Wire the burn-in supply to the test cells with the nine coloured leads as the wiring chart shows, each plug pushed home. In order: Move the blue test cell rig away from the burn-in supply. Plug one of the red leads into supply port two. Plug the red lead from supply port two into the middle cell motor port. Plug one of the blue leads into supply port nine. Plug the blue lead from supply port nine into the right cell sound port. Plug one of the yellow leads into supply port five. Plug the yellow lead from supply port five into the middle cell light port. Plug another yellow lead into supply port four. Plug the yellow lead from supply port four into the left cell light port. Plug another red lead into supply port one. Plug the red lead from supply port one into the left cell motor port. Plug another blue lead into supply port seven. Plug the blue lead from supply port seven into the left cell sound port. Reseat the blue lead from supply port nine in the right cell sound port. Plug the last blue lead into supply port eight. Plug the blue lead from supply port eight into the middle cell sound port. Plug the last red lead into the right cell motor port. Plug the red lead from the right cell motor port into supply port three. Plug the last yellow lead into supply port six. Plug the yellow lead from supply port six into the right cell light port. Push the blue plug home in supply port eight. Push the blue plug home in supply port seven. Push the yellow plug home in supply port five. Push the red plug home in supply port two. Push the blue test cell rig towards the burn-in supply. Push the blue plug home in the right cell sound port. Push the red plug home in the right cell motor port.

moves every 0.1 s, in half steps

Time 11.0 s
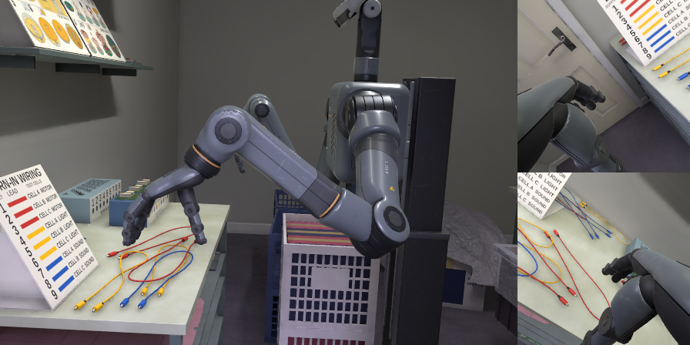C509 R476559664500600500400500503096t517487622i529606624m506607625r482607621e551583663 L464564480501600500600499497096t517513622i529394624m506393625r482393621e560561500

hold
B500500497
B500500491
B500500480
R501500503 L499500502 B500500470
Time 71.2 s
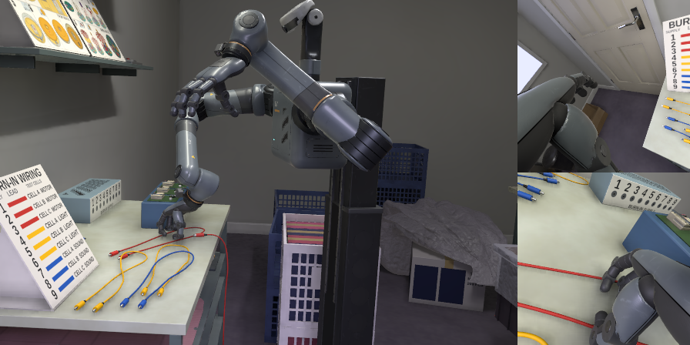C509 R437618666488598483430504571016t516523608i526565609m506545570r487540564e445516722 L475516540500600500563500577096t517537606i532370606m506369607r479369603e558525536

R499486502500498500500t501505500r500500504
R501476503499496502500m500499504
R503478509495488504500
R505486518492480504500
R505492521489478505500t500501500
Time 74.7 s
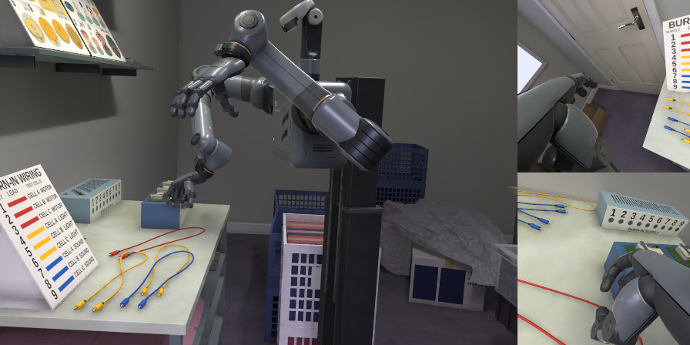C509 R442597679489595469415507553010t517528608i526565609m506543575r487540567e453494745 L475516539500600500563500577096t517537606i532370606m506369607r479369603e558525536

B491500500
B477500500
B462500500
B451500500
B448500500
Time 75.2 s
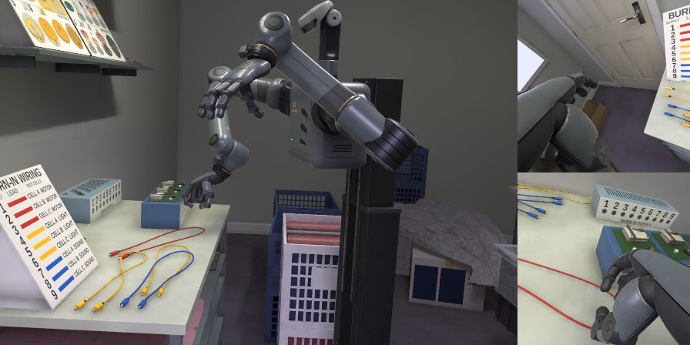C509 R459597683489595469415507553010t517528608i526565609m506543575r487540567e467494748 L493516543500600500563500577096t517537606i532370606m506369607r479369603e573525539

B451500500
B461500500
B475500500
B489500497
B489500487
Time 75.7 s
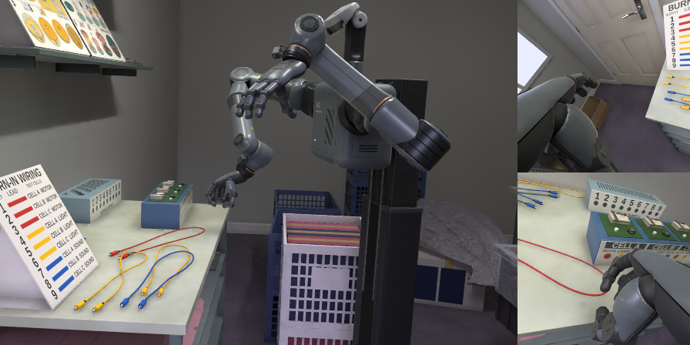C509 R474597687488595469416507553010t517528608i526565609m506543575r487540567e485494752 L507515547499600500564501577096t517537606i532370606m506369607r479369603e590525543

B476501470
R505498503499502502500 L504498505 B462502452
R516492509 L519490511 B452503441
B447503437
B449503439
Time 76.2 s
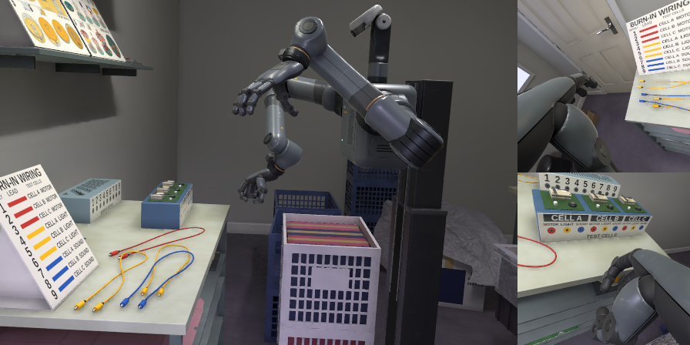C509 R503597712481594472428507570010t517528608i526565609m506543575r487540567e521494771 L508515568499600500578501563096t517537606i532370606m506369607r479369603e588524546

B455502447
B466501461
B480501478
R496502499
L494502498
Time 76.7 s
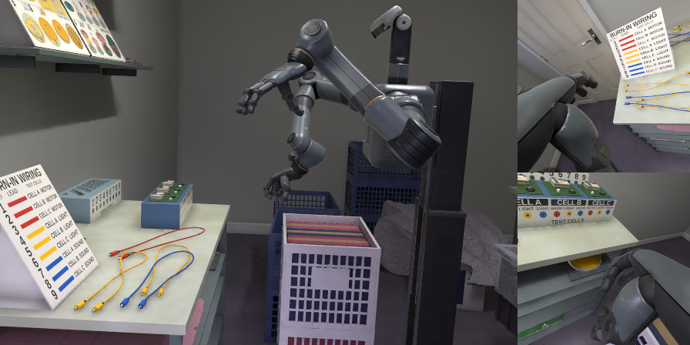C509 R520597721479594474436506577010t517528608i526565609m506543575r487540567e550494781 L510515578499600500584501555096t517537606i532370606m506369607r479369603e587524549

hold
hold
R504498498
hold
hold
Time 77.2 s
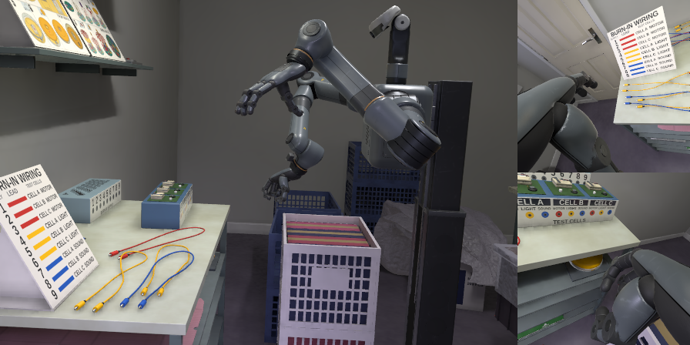C509 R519597721479594474436507576010t517528608i526565609m506543575r487540567e549494780 L509515577500600500584500555096t517537606i532370606m506369607r479369603e587525549

hold
hold
hold
hold
Li500501501
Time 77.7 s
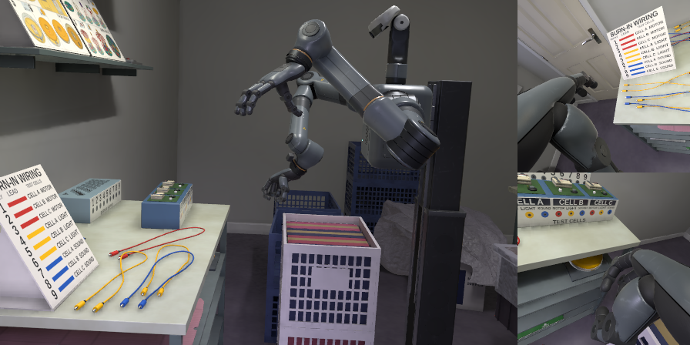C509 R519597721479594474436507576010t517528608i526565609m506543575r487540567e549494780 L509516577500600500584500555096t517537606i532370606m506369607r479369603e587525549

Lt499496504i499506506m500513504r501507504
Lt499489509i498514512m500554504r504537512
Lt500481513i498518514m500579482r507578494
Lt500480512i498517511m500569468r507581464
Li498514507m500537465r504553453
